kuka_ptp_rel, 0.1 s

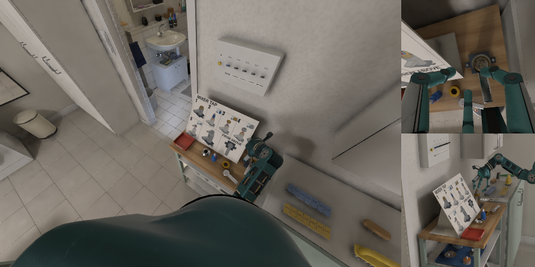R joints 19 14 105 37 -75 127, 555 -82 1033, 33 -1 -94, -78 -57 -27, 55, tips 0 -36 152, 31 18 152, -31 18 152. Torso joints 825. Base. Camera 99 28 1712, 55 23 -80, 39 -92 0

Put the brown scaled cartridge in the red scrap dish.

PTP_REL {A1 0.24, A2 3.88, A3 -4.45, A4 -1.20, A5 -3.14, A6 1.80}
GRIP(56.1)
